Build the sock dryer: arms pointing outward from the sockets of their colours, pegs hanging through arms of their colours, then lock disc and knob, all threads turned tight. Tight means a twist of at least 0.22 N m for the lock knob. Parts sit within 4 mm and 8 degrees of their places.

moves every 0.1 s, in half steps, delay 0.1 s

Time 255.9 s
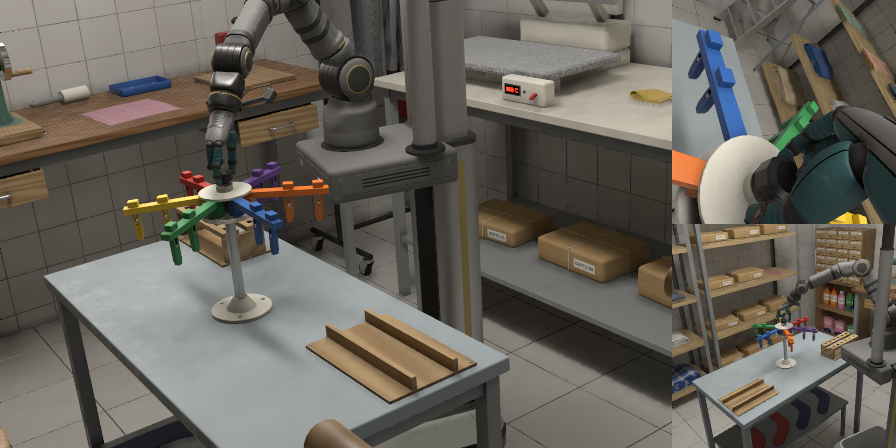C521 R436625659499600502475501403028t513512605i513567606m505537562e464556756

R494494500498370496500
R495498503498386496500
R497502503500408494500
R499502504500442497500
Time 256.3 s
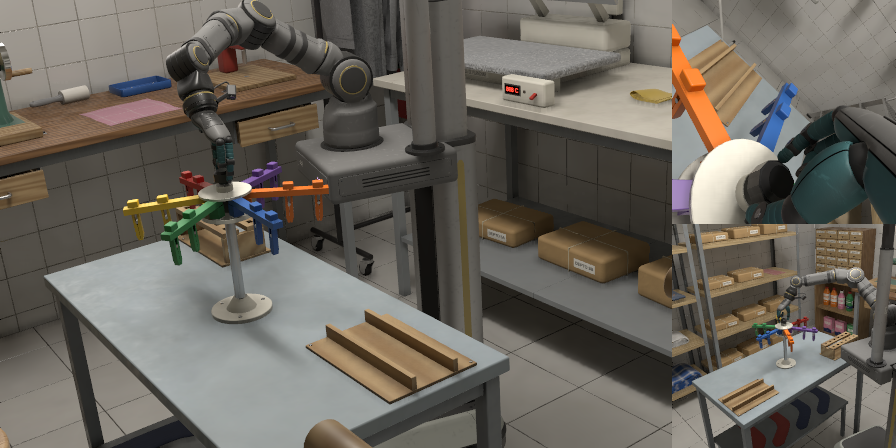C521 R436624659499600500550501413028t513512605i513567606m505537562e445574754

R500500503501472498500
R499500504
hold
hold
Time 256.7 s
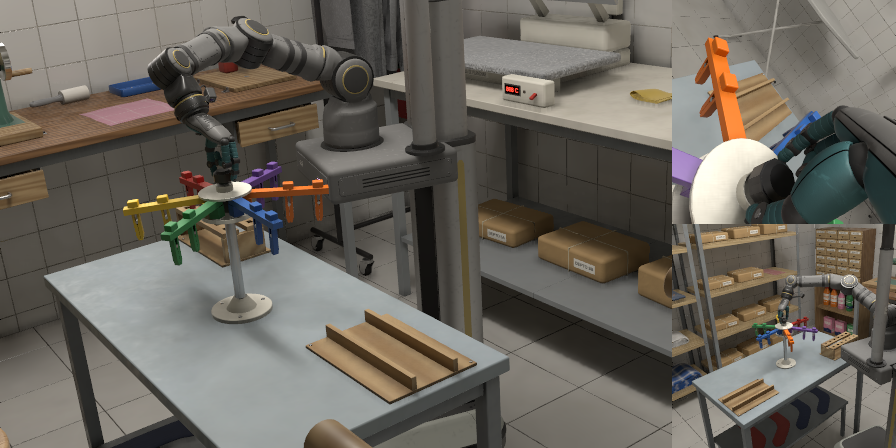C521 R436625659500600500570500429028t513512605i513567606m505537562e444581748

R499498502
hold
Rt500505500i500495500
R499498502500502500500
R499498502500504500500t500505500i500495500
R499498502500506500500t500505500i500494500
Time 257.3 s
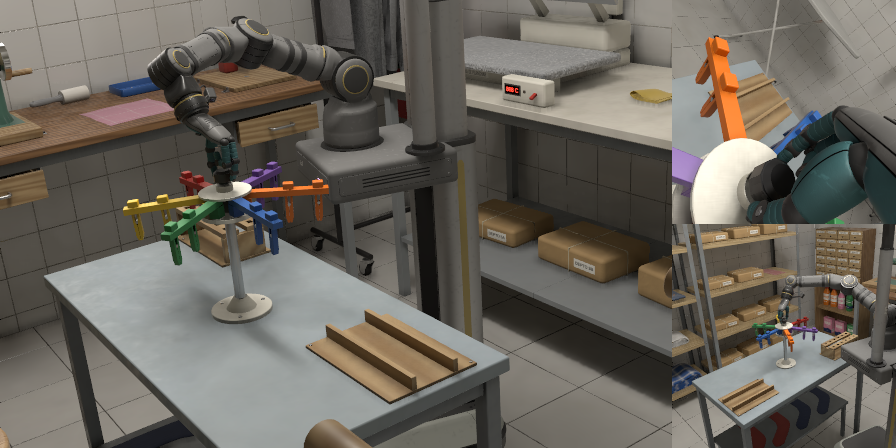C521 R436625659500600500570500429023t513515605i513564606m505537562e444581748

R500498503500510500500t500499500i500494500
R500498503500516500500t500502499i500497499
R499498502498532499500t500508498i500493498m500500499
R499498502499554502500t501515497i501488497m500500497
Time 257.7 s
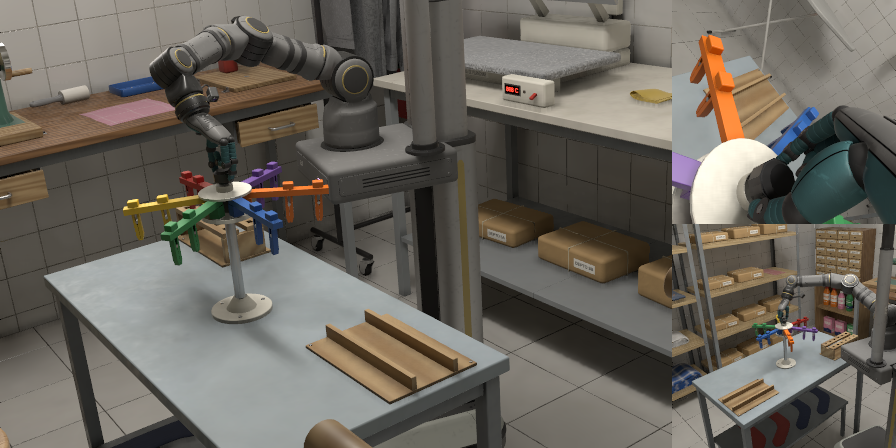C521 R436625659500600501566500425021t513515605i513561606m505537562e444580750

R499498502499580502500t501516496i501485496
R500498503500604500500t501516496i502484496m500500497
R499500502500620500500t501517496m500500497
R497500503500628500500i502483495
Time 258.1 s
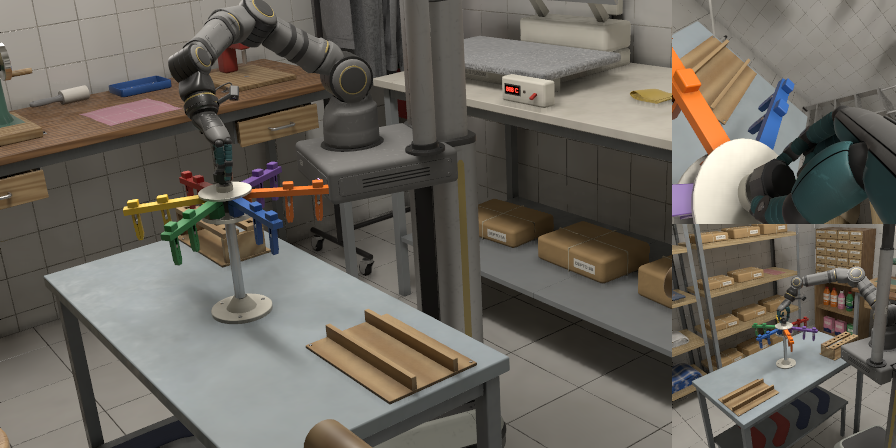C521 R436625659500600501529501404017t513518604i513560605m505537559e448569757

R497500503499630502500i502482495m500500497
R498498506499630502500
R498496506499632502500m500500498
R496496505499632502500m500500498
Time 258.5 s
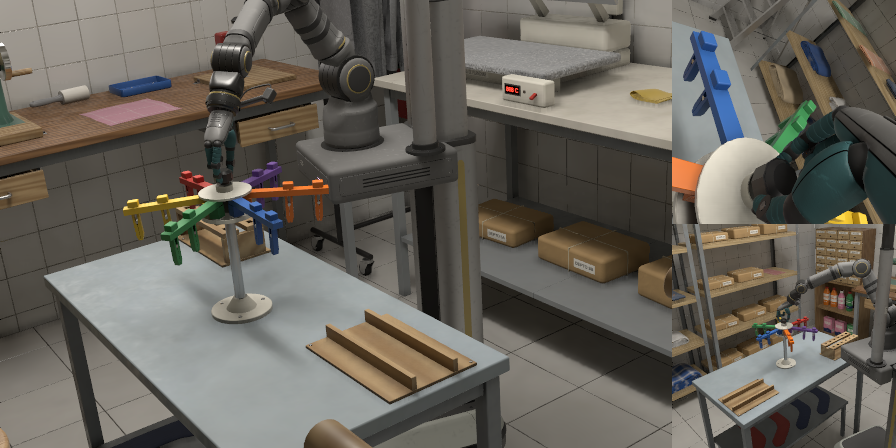C521 R436625659501600501454501411017t512520604i513561605m505537556e469554754

R496496505500634503500e539526431
R496496505500634503500
R499496504503632503500m500501499
R499496504503628503500
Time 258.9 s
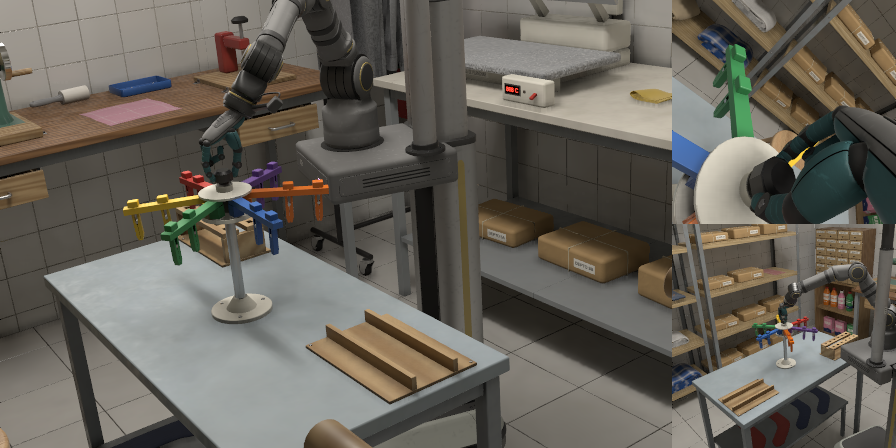C521 R436625658501600499404501471017t514519604i514561605m505537554e478557743

R502498504502618501500
R503498505502600501500
R503496505502574501500
hold
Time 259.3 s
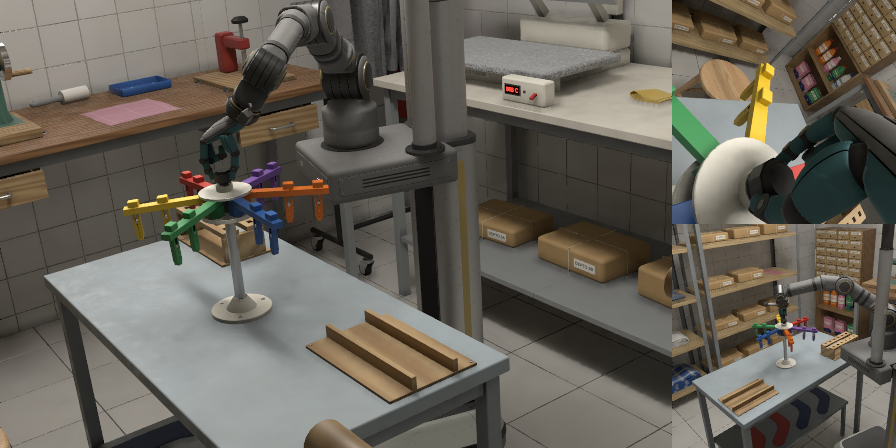C521 R435625658500600499409501542018t514519604i514560605m505538553e479572727

hold
R503496505500502500500
hold
hold
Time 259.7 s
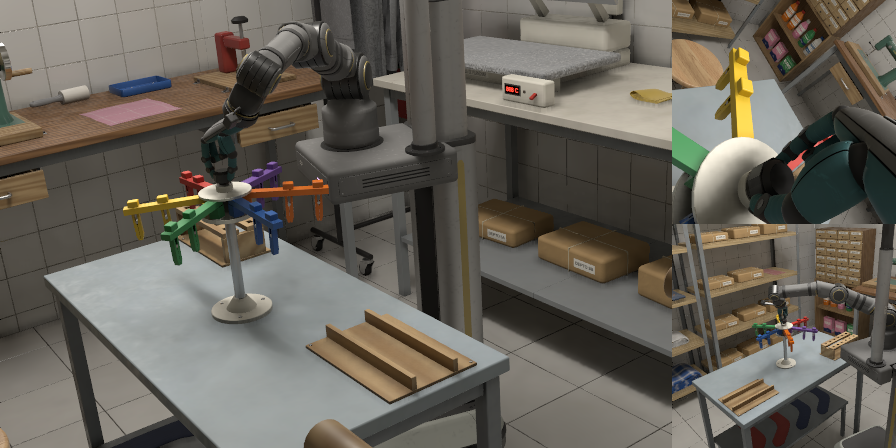C521 R435625659500600500418500557018t514518604i514560605m505538553e478580722

R505496504
R505498504501498498500t500509498i501490498
R505498504501494498500t500501500i500499500
R505498504501478498500t500499500i500501500
R503498503501452498500t500499500i500501500
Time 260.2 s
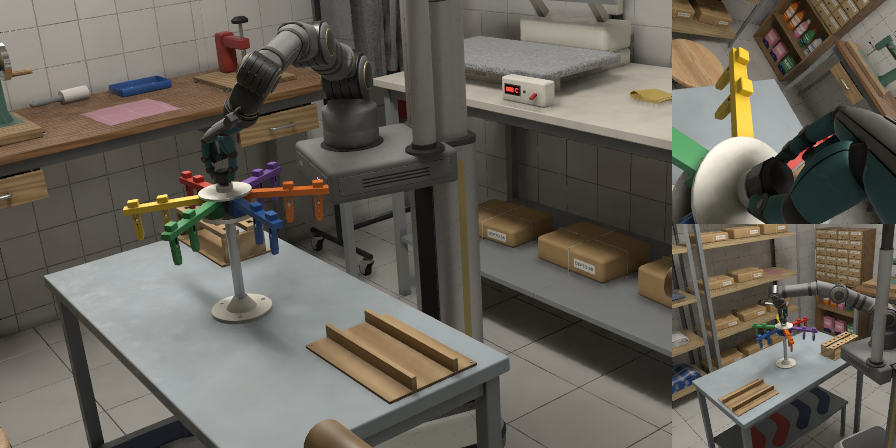C521 R435625659500600500417500556019t515517604i514561606m505538553e478580723

R502498504500420500500t499498500i500501500
R500500503500392500500t499497500i500502500
R500500503500374500500t498495500i499505500m500499503
R502500501501366498500t498496500i499504500m500499506
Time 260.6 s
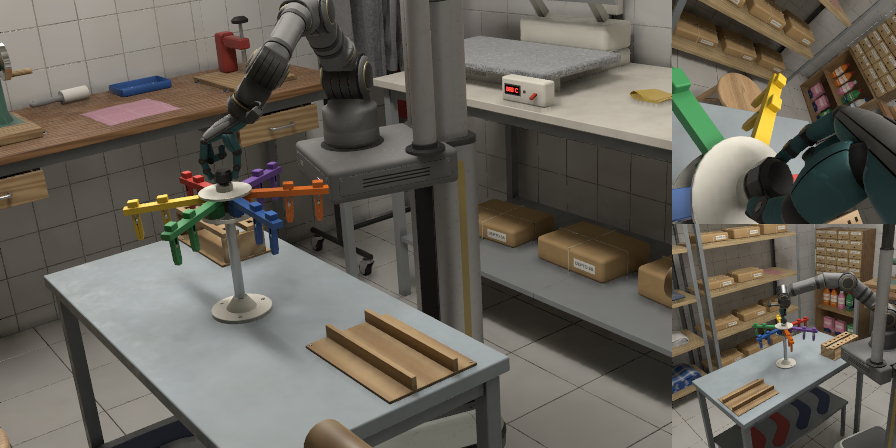C521 R435625659500600500401500511023t515515604i514563606m505538553e480566732

R502498501501366498500m500499506
R500500503500366497500m500500505
R500500503498366499500m500500504
R499500502498368499500
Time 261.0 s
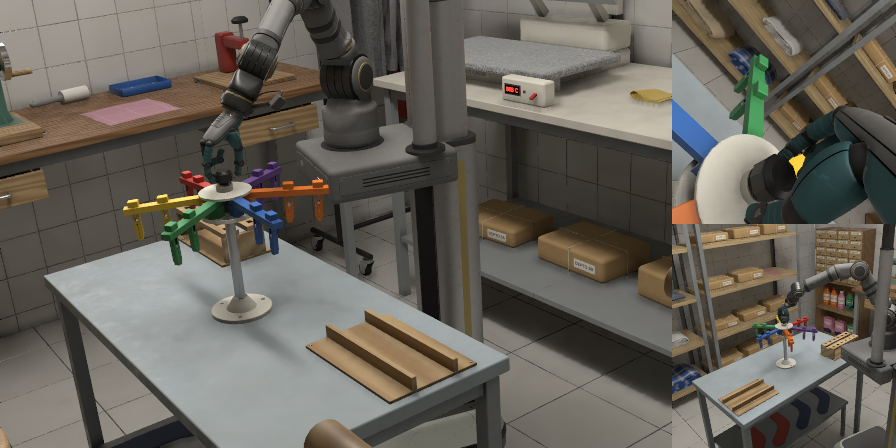C521 R436625659501600501424501435027t513512605i513566606m505537560e477554748

R497498500498370499500e387532553
R496498499498368499500
R494494500497366497500
R494492500495368496500
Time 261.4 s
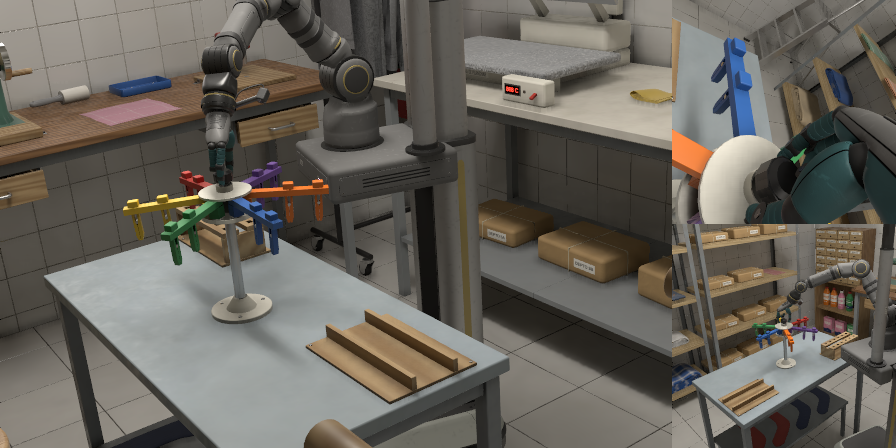C521 R436626659499600502493502400027t513512605i513566606m505537562e461558757

R496494502497376495500
R496498502498394496500
R497500503500420497500
R500500503501454498500
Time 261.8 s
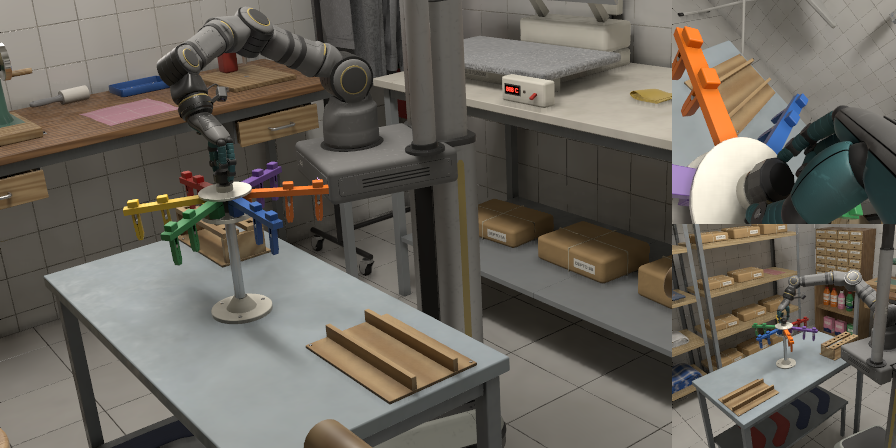C521 R435625659500600500561500420027t513512605i513566606m505537562e445576753

hold
R500498503500496500500
R499498502
hold
R499498502500502500500t500505500i500495500
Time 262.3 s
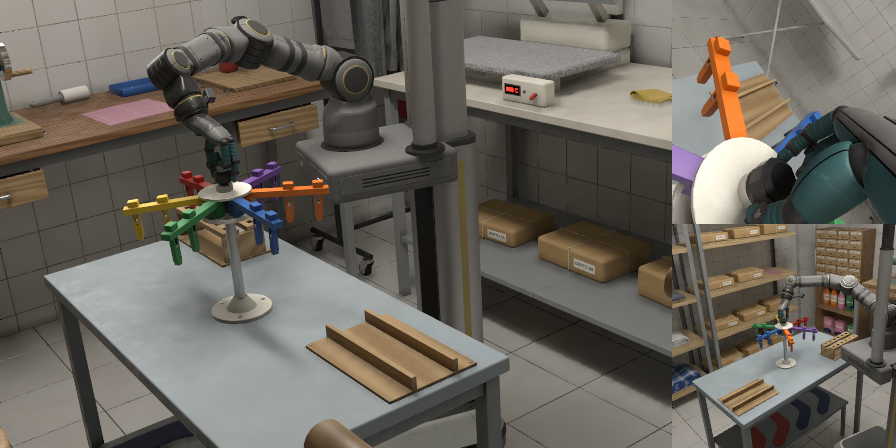C521 R436625659500600500571500430027t513512605i513566606m505537562e445581748

R499498502500504500500
R499498502500506500500t500505500i500494500
R499498502500506500500t500504500i500494500
R500500503500508500500t499504500i499494500
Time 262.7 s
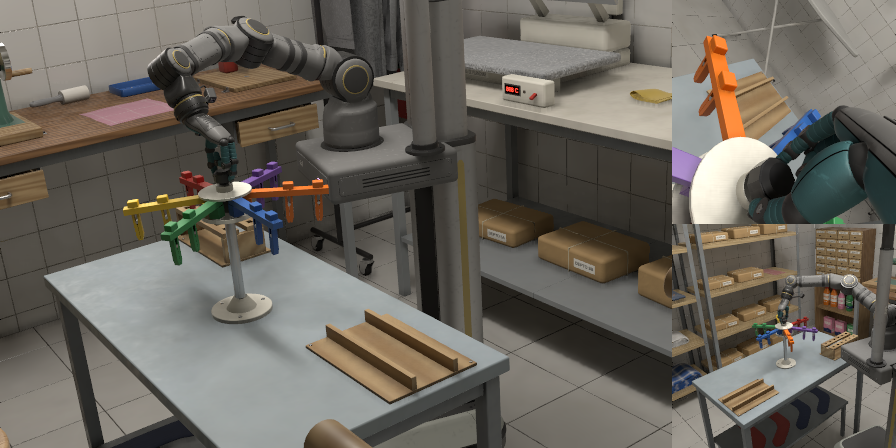C521 R435625659500600500569500428020t513516605i513561606m505537562e445581748

R500500503500516500500t500502500i500496499
R499500502500530500500t501508498i501490497m500500499
R499498502500552500500t501515496i502484495m500500497
R497498503500576500500t502518496i502482495
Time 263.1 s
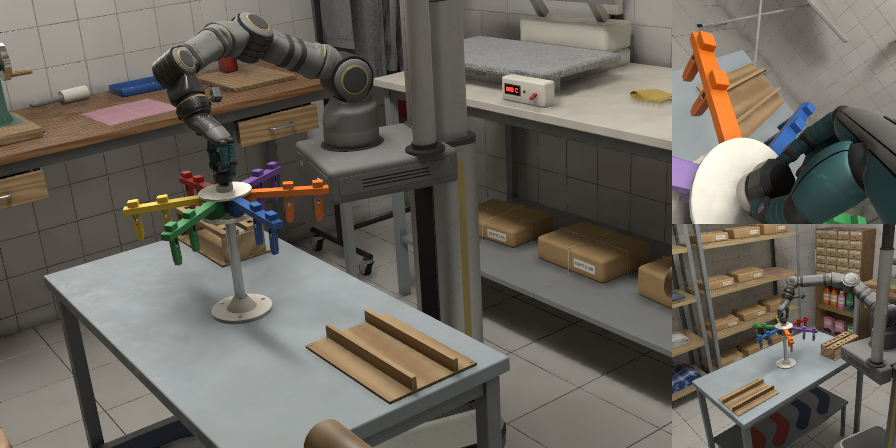C521 R436625659500600501556501417017t512517604i513558605m505537561e445576752

R499498504499602502500t502518496m500500497
R499500504500618500500m500500497
R500500503500628500500
R499500504500630500500m500500497
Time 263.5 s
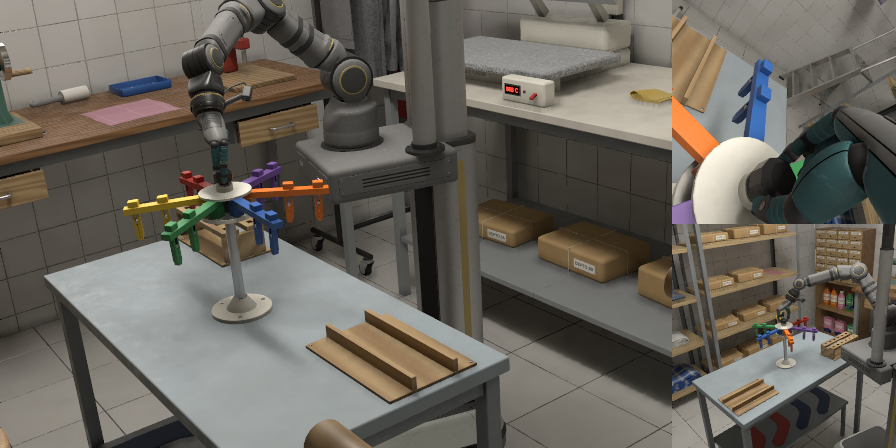C521 R436625659500600501504501400016t512519604i513559605m505537558e452564758

R499498504499630502500
R499498504499630502500
R499496504499632502500t503515496m500500498
R497496503500634503500
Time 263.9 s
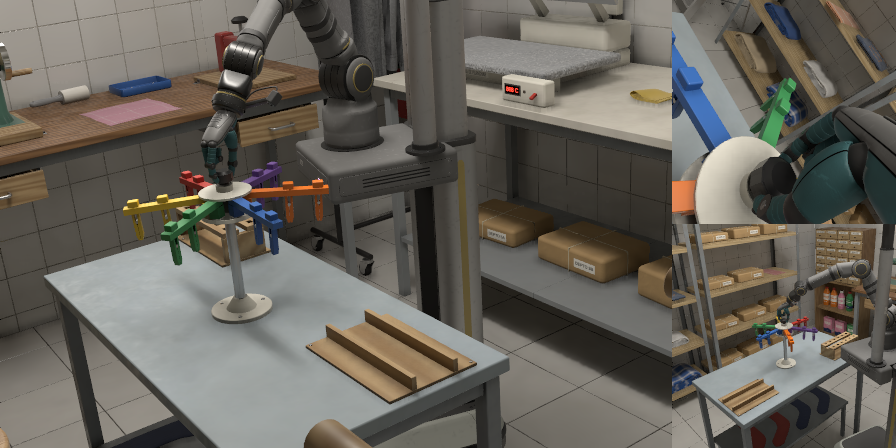C521 R436625659502600500432501427016t512520604i512560606m505537555e473554752

R497496503500634503500e527542420
R500496503502632504500i503481494m500501499
R500496503502628504500
R500496503502618501500
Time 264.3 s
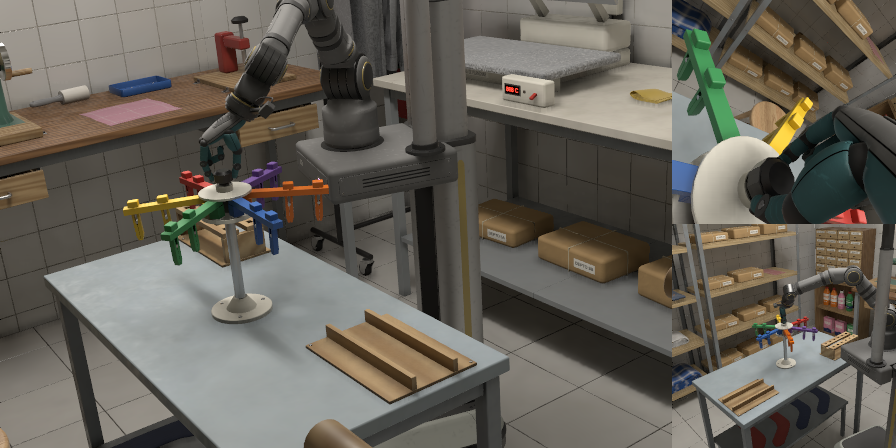C521 R435625659500600500400500508017t513518604i514558605m505538553e480563735

R503496503500600500500
R503496503500576500500
R503496503502544501500
hold
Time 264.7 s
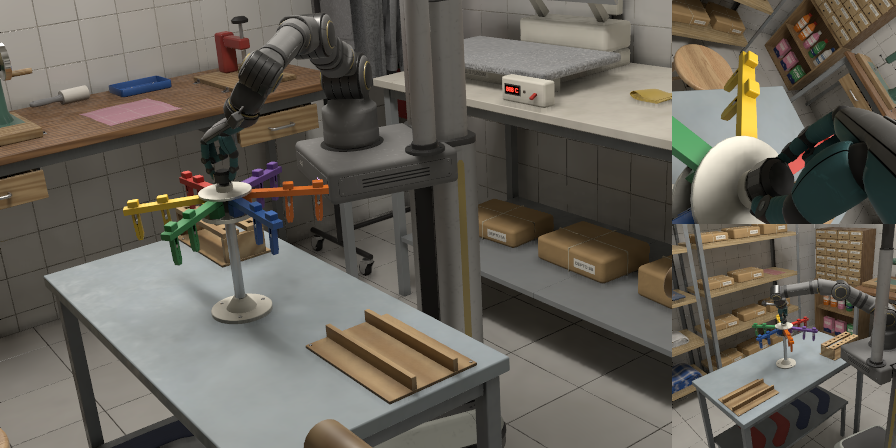C521 R435625659500600500416500554017t513518604i514559605m505538553e479576724

hold
hold
R502498501498496499500t502514497i501484496
R502498501498488499500t501506499i500493499
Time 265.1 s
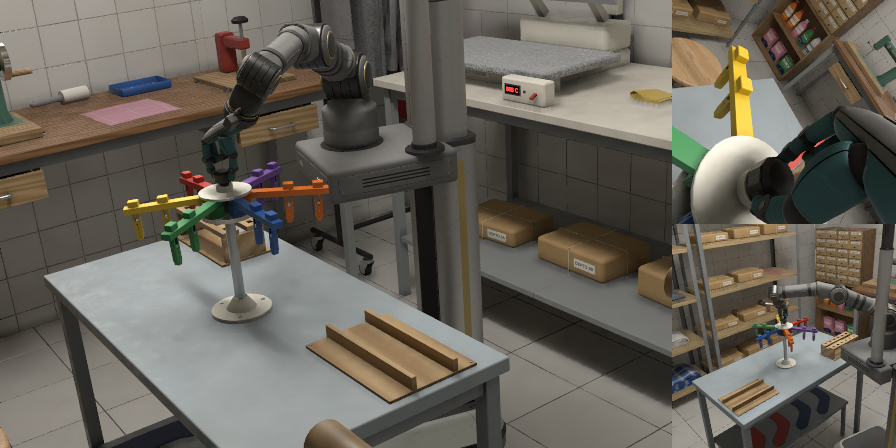C521 R435625659500600500418500557017t513519604i514559605m505538553e479581722

R500498503498462499500t500499500i500501500
R500498503500432500500
R500498503500400500500t500498500i501501500
R500498503500380500500t499498500i500501500
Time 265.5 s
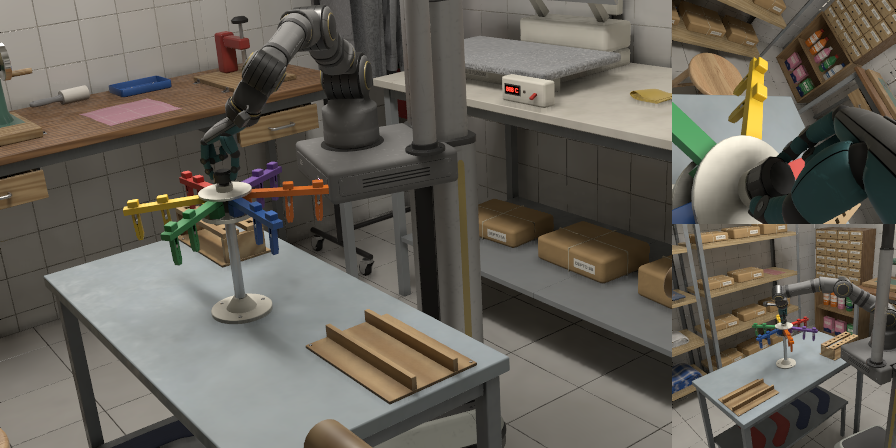C521 R435625659500600500404500527020t514517604i513562606m505538553e480568730

R500498503500370500500t499495500i500504500
R500498503500366500500t499495500i500505500m500499504
R500498503500366497500t500497500i500504500m500500505
R499500502500364497500t500499500m500500505
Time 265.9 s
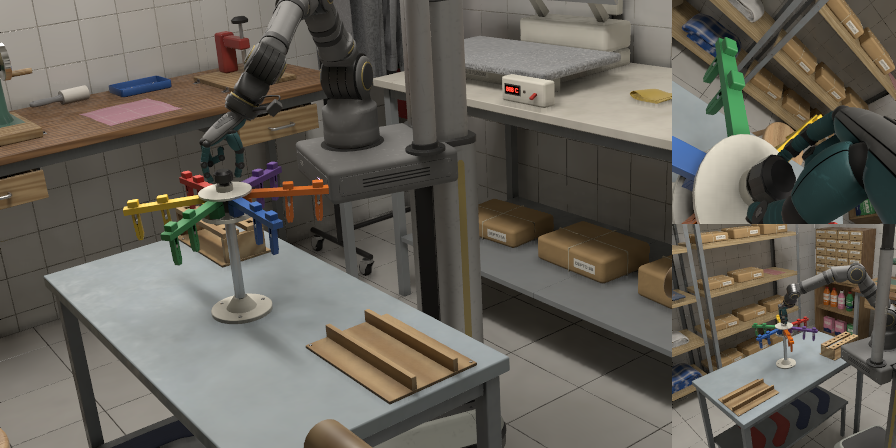C521 R436625659500600501409500459026t513512604i513566606m505537555e480557743

R499500502498368499500i499500500m500500505e422496565
R496498502498370499500m500499504
R496496502498370499500m500499503
R494492500497368497500
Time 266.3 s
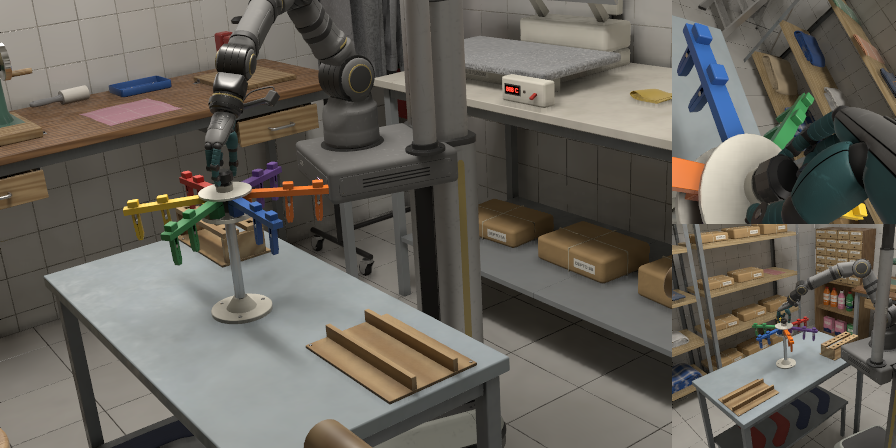C521 R436626659499600502476502403027t513512604i513567606m505536561e463557756

R496492499495368496500
R494492500497372495500
R493496502498386496500
R496500502500408497500
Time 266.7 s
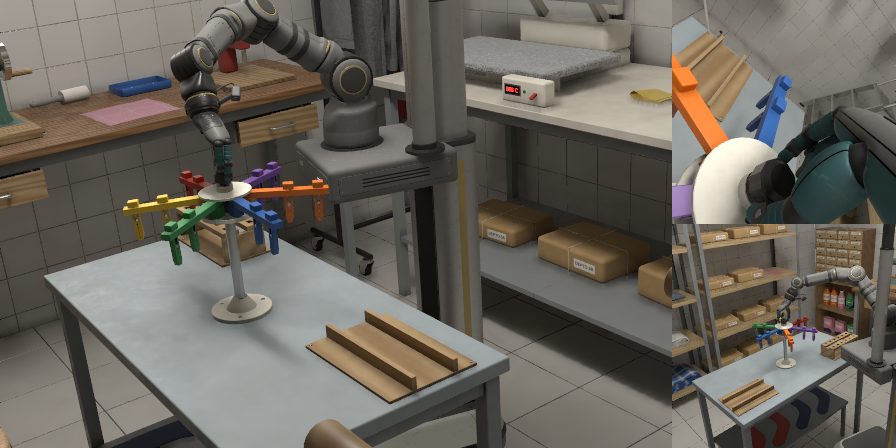C521 R436625659499600500543501410027t513512604i512566606m505536562e448569756

R497502503498442499500
R500500503500472500500
hold
hold
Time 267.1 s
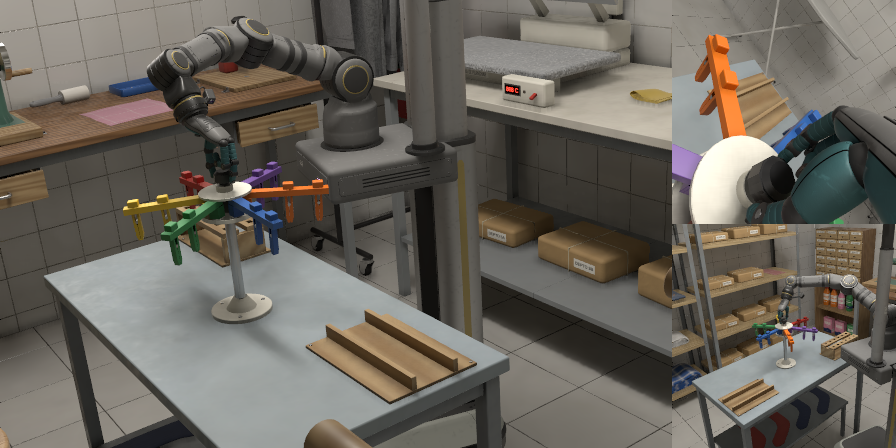C521 R435625659500600500571500429027t513512604i512566606m505536562e444581748

hold
hold
hold
R499500502
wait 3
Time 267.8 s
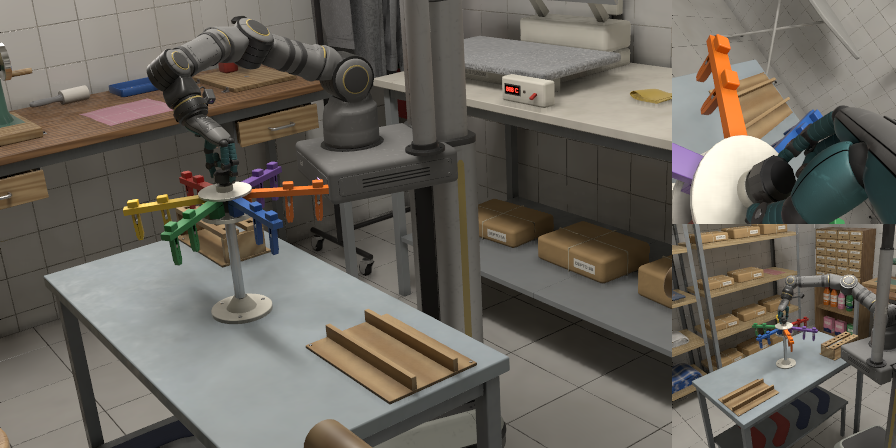C521 R435625659500600500571500429027t513512604i512566606m505536562e445581748

R499498502500502500500t500502500i500497499
R499498502500504500500t500505500i500494500
R499498502500506500500
R500498503500508500500t500505500i500495500
R500500503500512500500t500504500i500499500
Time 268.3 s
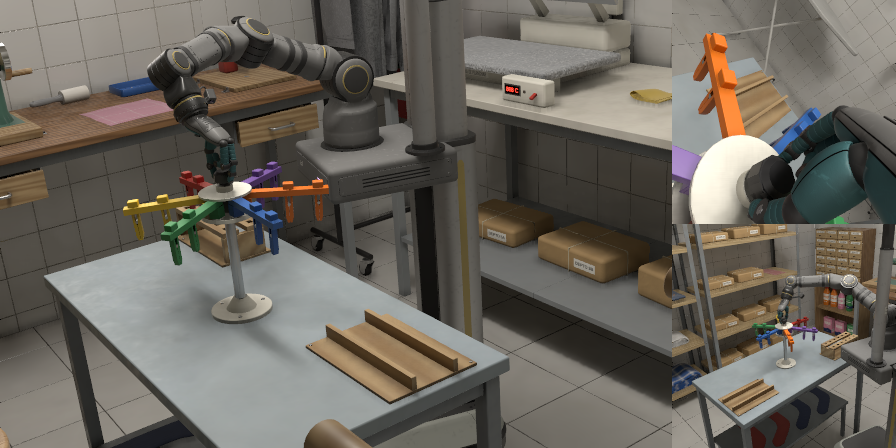C521 R435625659500600500569500428021t513516604i512562606m505536562e445581748

R500500503500522500500t500502500i500495499
R499498502500544500500t501509499i501489498m500500499
R499498502500570500500t502515497i502482496m500500497
R500498503500596500500t503518496i503481495
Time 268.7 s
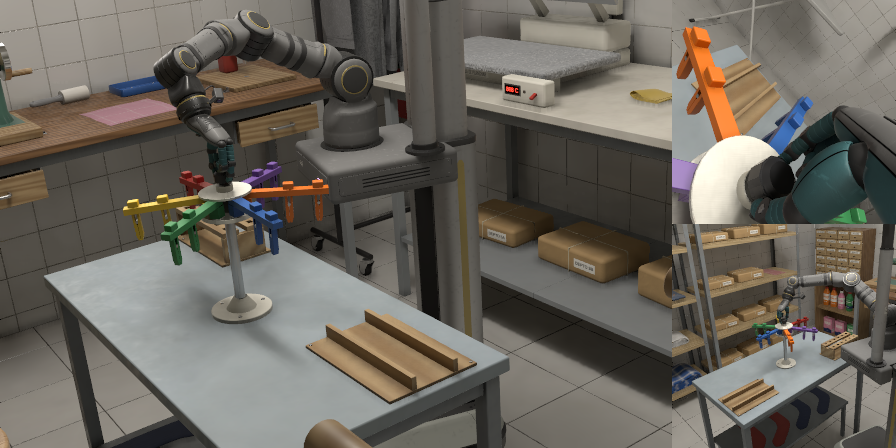C521 R435625658500600500555501417019t512517605i512560605m505536561e445577751

R502500504500614500500t503519495i503481495m500500497
R502500504500626500500m500500497
R502502504499630502500
R503500503499630502500t505518496m500500497
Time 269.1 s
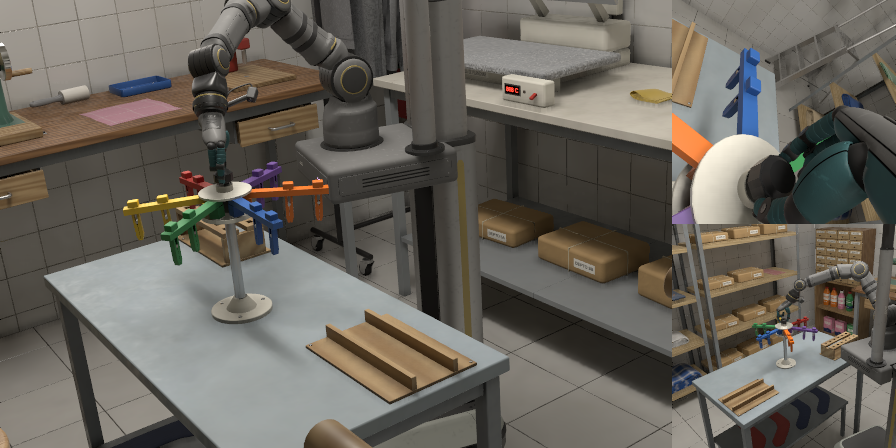C521 R435626659500600501490501401017t510518604i513560606m506536557e456561757

R503498503497630500500
R502496501497632500500
R500496500499632502500t506517496m500501498
R500496500500634503500
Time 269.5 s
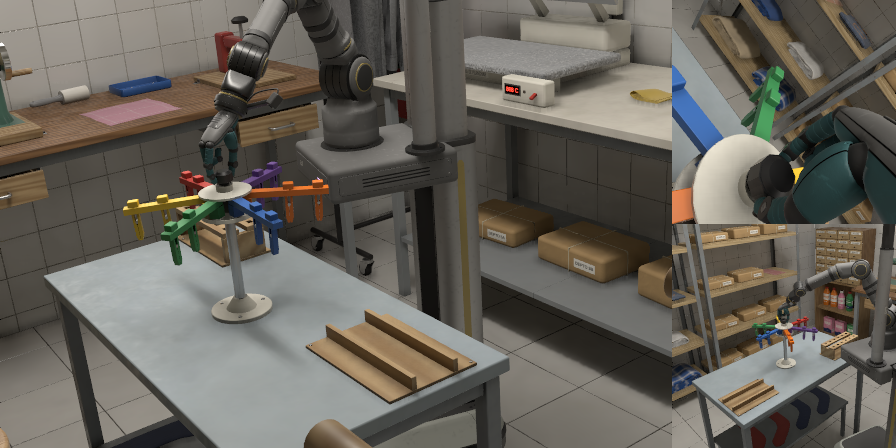C521 R435626659502600500417501445017t511518604i514560606m506537555e478555747

R501496498502632504500
R501496498502630504500
R501496498500624503500
R501498498500608503500
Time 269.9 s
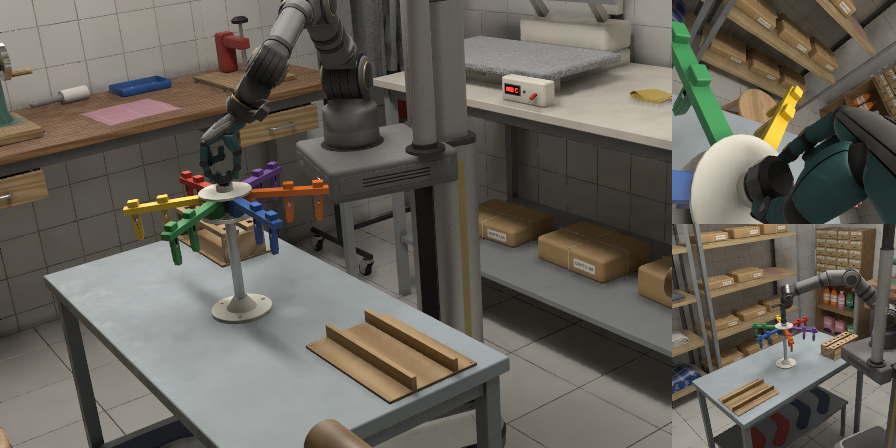C521 R435625659500600500402500520018t511517604i513559606m506537554e481566732

R501498498500586500500
R501498498500552500500t507519495m500501499
R501496498500524500500
hold
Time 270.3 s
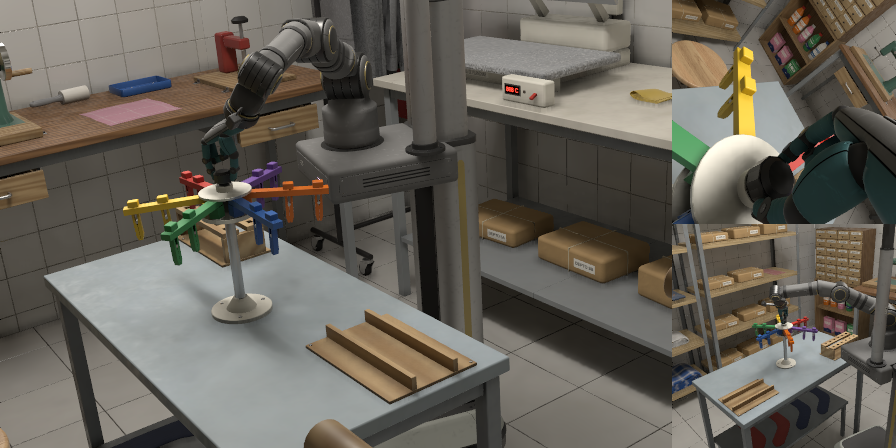C521 R435626659500600500417500555018t511517604i513559606m506538553e480578723

hold
R498498499
Rt506514497i501486496
R498498499500496500500t502505499i500495499
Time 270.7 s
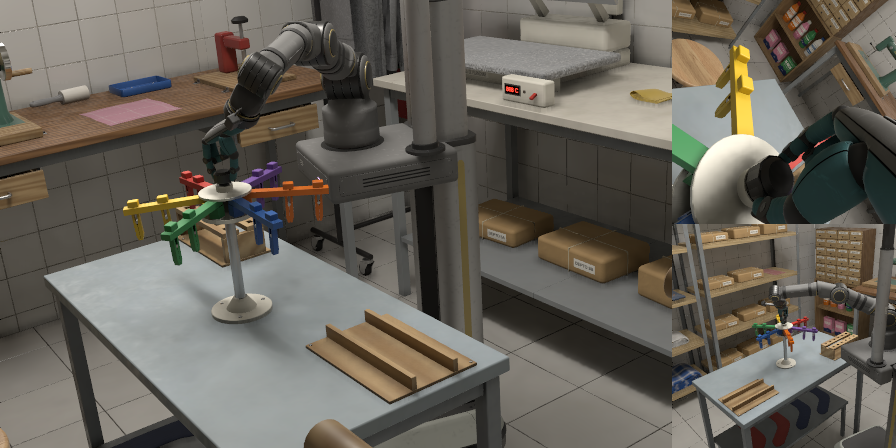C521 R435626659500600500417500556018t511518604i513560606m506538553e480580722

R498498499500490500500t500499500i500501500
R498498499500462500500t500499500i501501500
R500498500501432498500t500498500i501501500e505416555
R500496503501400498500t501498500i501502500
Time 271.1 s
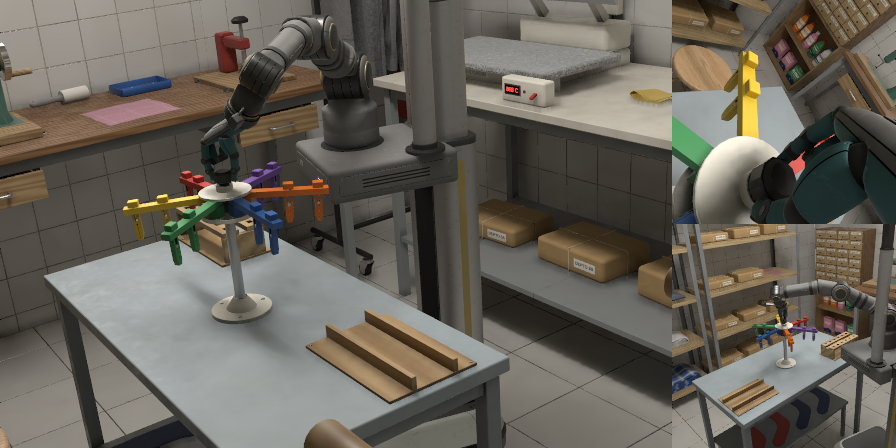C521 R435626658500600500408500540022t511516604i513562606m506538553e481572727

R500496503501380498500t500495500i500506500m500499501
R502498504500368500500t501496500m500499505
R503500503498364499500t501498500m500498506
R503502503498366499500i499501500m500499506
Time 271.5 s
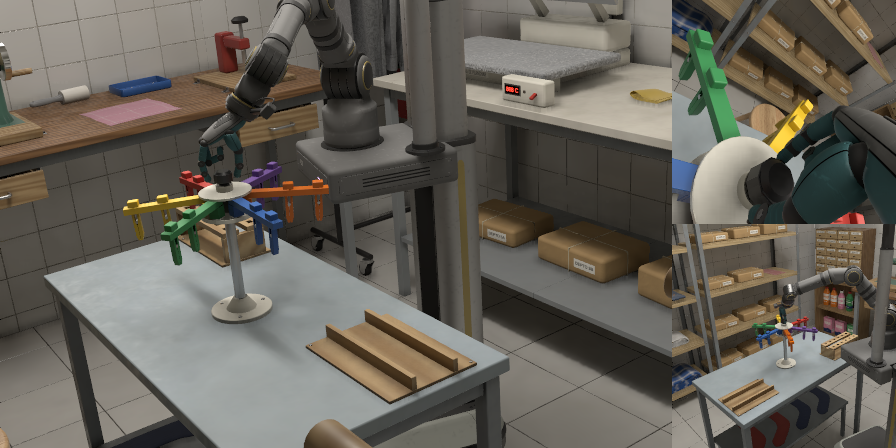C521 R435625659500600501403500476027t511512604i513567606m506537555e480559739

R500502503500368497500t501500500m500500505
R499502502501370498500
R497500500498370499500m500500502
R497500500498368499500m500500501
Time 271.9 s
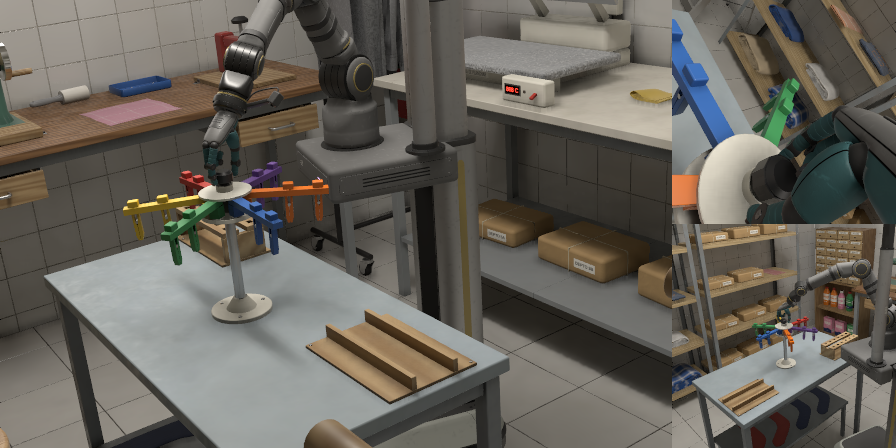C521 R436626659500600502450502413028t512512604i512567606m506537561e474554752

R496496499497366497500e360582532
R494494500498364496500
R494494500497368495500
R495498503500382494500
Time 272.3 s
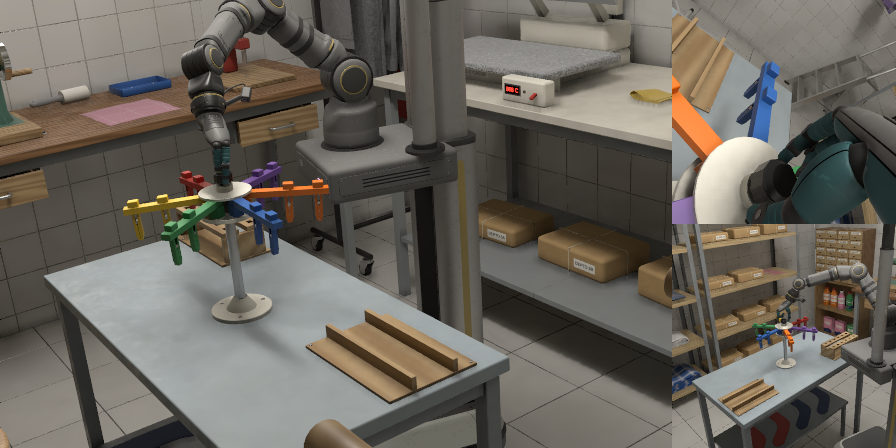C521 R436625659498600501528502404027t512512604i512567606m506537562e452565757

R497500503498402496500
R500502503500436497500
hold
hold
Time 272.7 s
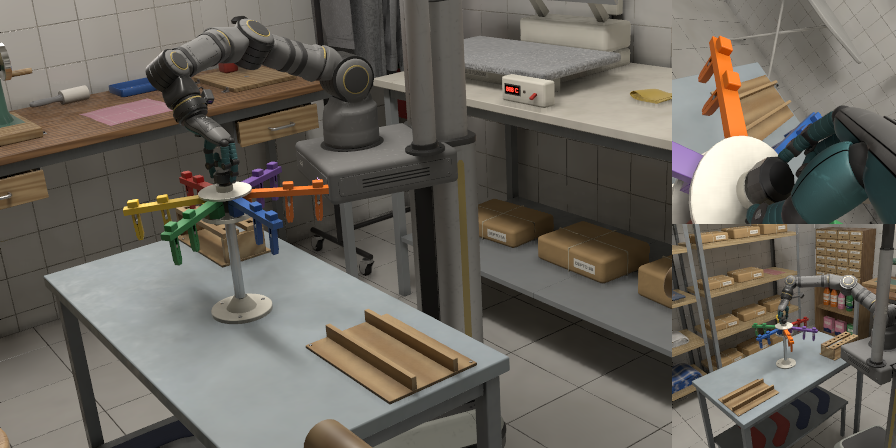C521 R435625659500600500574500433027t512512604i512567606m506537562e445581747

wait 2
R499498502500502500500t500502500i500498499
R499498502500504500500t500505500i500494499
R499498502500506500500i500495500
R500498503500508500500t500505500i500495500
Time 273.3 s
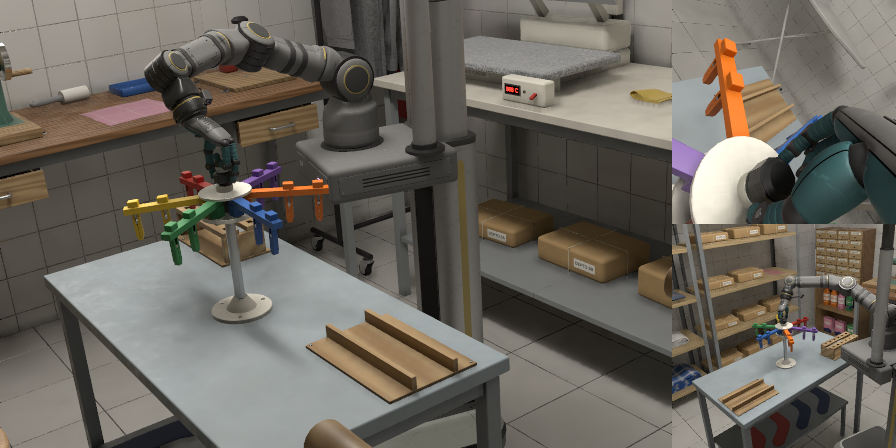C521 R435625659500600500574500433025t513513604i512565605m506537562e445582746

R500498503500514500500t500504500i500496500
R500498503500524500500t500499500i500495500
R500498503500546500500t500501500i500499500
R499498502500570500500t501507499i501493499m500500499
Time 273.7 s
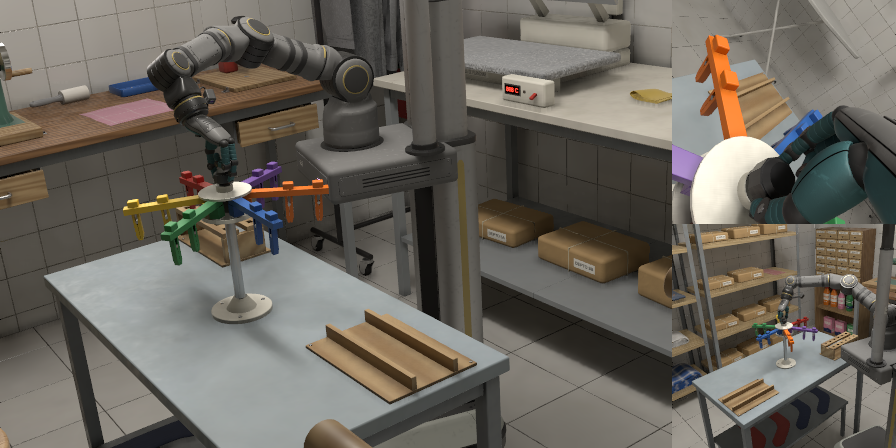C521 R436625659500600500569500427020t512516605i512560605m506537562e445580748

R497498503500598500500t502515497i502487496m500500497
R500500503500616500500t502518496i503483495
R500500503500628500500i502484495m500500497
R502500504499632502500t502517496i502483495m500500497
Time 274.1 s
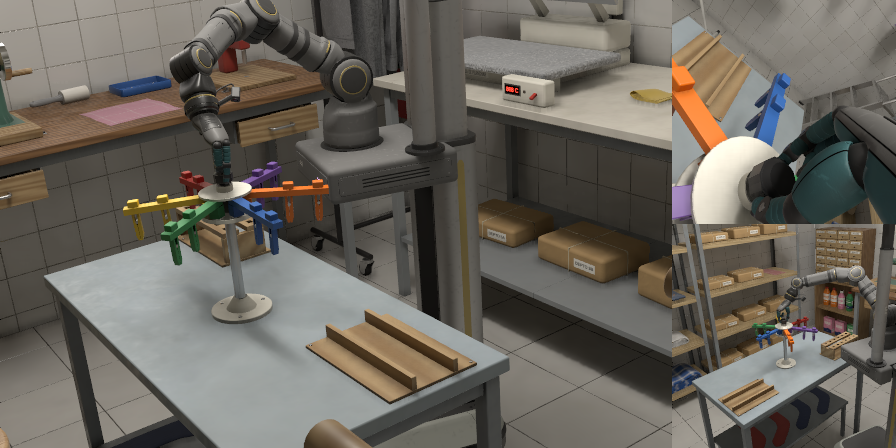C521 R436626659500600501524501403017t512518604i513559605m506537559e450567757

R499500504499632502500t504517496
R499498504499630502500m500500497
R499496504499632502500t504516496
R500496503500634503500
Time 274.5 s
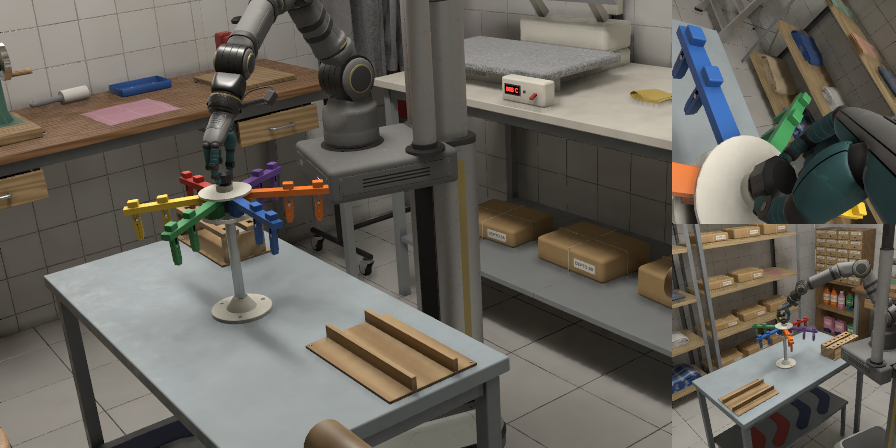C521 R436626659501600500447501415016t511519604i513560605m506537556e472554753

R499496502500636503500t503515496m500500498
R499496502500636503500
R499496502500634503500
R500496503502628501500i502482495m500501499
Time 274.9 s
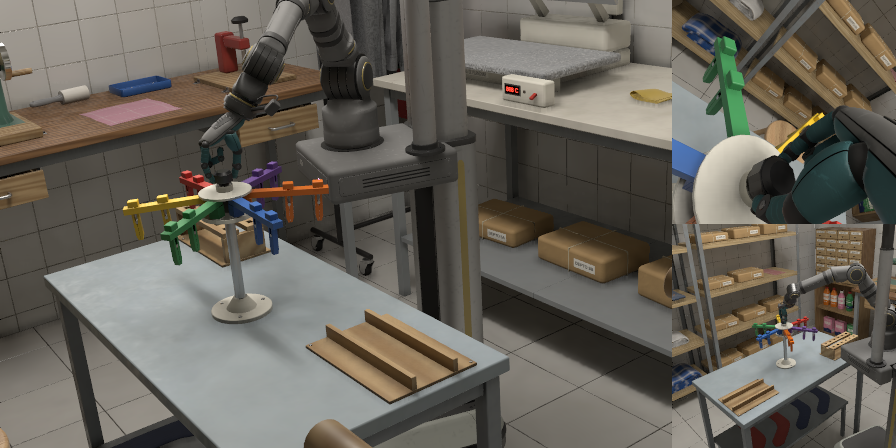C521 R435626659501600499402501479016t513519604i513559605m506537554e481558740

R502496501502612501500
R502496501502590501500
R503496503502558501500
hold
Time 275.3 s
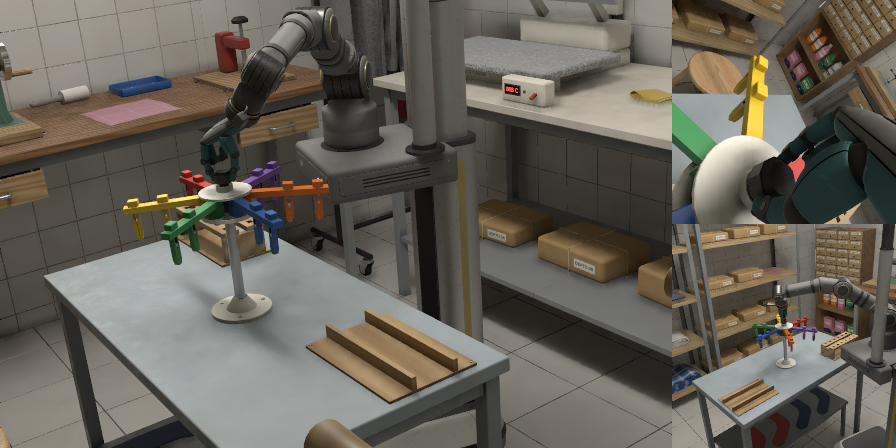C521 R435626659500600500412500548017t512518604i513559605m506538553e481575725

hold
hold
hold
R502498501500496500500t502509499i501490498
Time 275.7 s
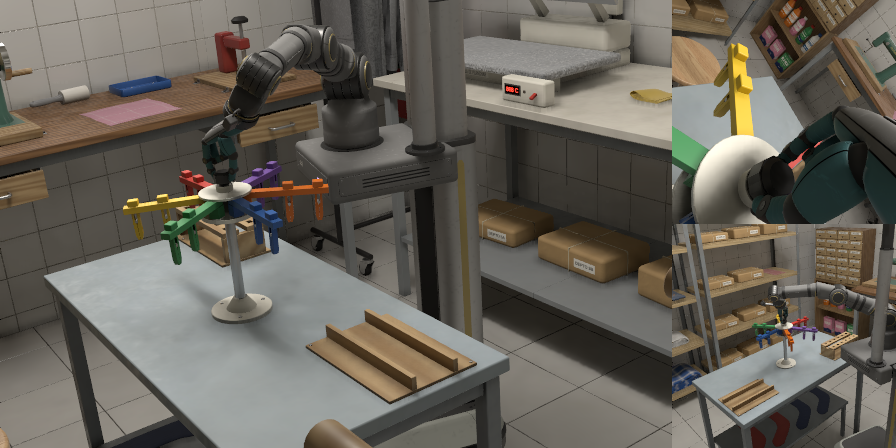C521 R435626659500600500419500559017t512519604i514559605m506538553e480582721

R502498501500488500500t500501500i500499500
R500498503500460500500t500499500i500501500
R499498502498430499500t500498500i500501500e507406559
R500498503498398499500t500498500i500501500
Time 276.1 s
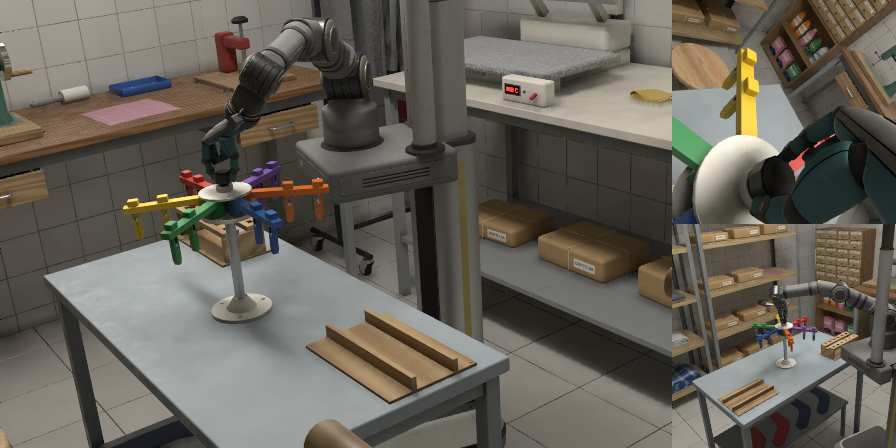C521 R435626659500600500412499548019t513517604i513561606m506538553e480578723

R500498503498376499500t499497500i500502500
R500498503500364500500t500495500i500505500m500499503
R500498503500362500500m500500505
R500500503500364500500t500497500m500500505
